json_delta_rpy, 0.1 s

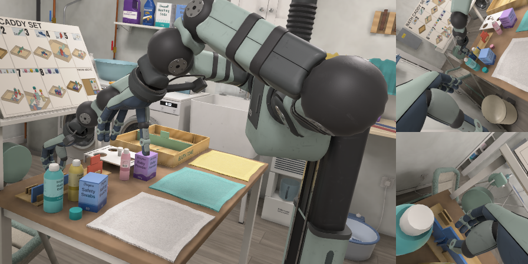R 658 -29 84, 1 0 -100, 95 -30 0, 22, tips 13 22 104, 18 56 105, 3 56 105, -10 57 102. L 409 277 284, 0 0 -100, -76 64 0, 81, tips 13 10 103, 18 -89 104, 3 -89 105, -11 -90 102. Base. Camera 309 889 480, -4 -97 -25, -99 1 12

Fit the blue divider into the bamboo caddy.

{"right": {"position": {"x": 0.4, "y": 0.4, "z": -4.1}, "grip": 0.28}}
